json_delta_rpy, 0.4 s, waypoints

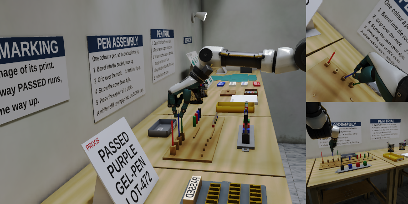R 671 -267 124, 9 2 -100, 97 22 9, 0, tips 15 38 125, 16 55 126, 6 44 74, -10 40 66, -22 39 59. Base. Camera 381 800 394, 33 -92 -20, -94 -33 -5

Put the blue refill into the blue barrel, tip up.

{"arm": {"position": {"x": 0.1, "y": -0.2, "z": 24.8}, "thumb": {"thumb_x": 0.1, "thumb_y": 1.9, "thumb_z": -1.4}, "index": {"index_x": 0.0, "index_y": -2.2, "index_z": -1.3}, "middle": {"middle_x": 0.0, "middle_y": 0.0, "middle_z": -2.0}, "ring": {"ring_x": 0.0, "ring_y": 1.0, "ring_z": -1.9}, "little": {"little_x": 1.0, "little_y": 0.0, "little_z": -2.0}}, "base": {"forward": -0.1, "left": -0.2, "turn_left": 0.0}}
